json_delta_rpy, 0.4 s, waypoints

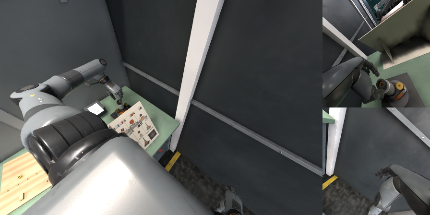R 287 -200 833, 0 1 -100, 100 0 0, 96, tips 17 -13 122, 29 106 123, 6 107 125, -18 107 121. L 306 620 985, 0 0 -100, -31 95 0, 23, tips 17 -19 123, 26 -73 125, 6 -44 75, -13 -40 66. Base. Head 40 52. Camera 108 49 1545, 48 40 -78, 64 -77 0

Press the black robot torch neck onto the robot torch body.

{"right": {"position": {"x": -0.3, "y": -0.3, "z": 0.1}, "rotation": {"roll": 0.0, "pitch": -0.6, "yaw": 0.0}, "thumb": {"thumb_x": 0.0, "thumb_y": 0.1, "thumb_z": 0.0}, "index": {"index_x": 0.0, "index_y": -0.1, "index_z": 0.0}, "middle": {"middle_x": 0.0, "middle_y": -0.1, "middle_z": 0.0}, "ring": {"ring_x": 0.0, "ring_y": -0.1, "ring_z": 0.0}}, "left": {"position": {"x": -0.1, "y": -0.1, "z": 2.6}, "rotation": {"roll": -0.1, "pitch": 0.1, "yaw": 0.0}, "grip": 0.25, "thumb": {"thumb_x": -1.0, "thumb_y": 1.0, "thumb_z": 1.0}, "index": {"index_x": 0.0, "index_y": -2.0, "index_z": 1.0}, "middle": {"middle_x": 0.0, "middle_y": 0.0, "middle_z": 0.1}, "ring": {"ring_x": -0.2, "ring_y": 0.0, "ring_z": 0.1}}}
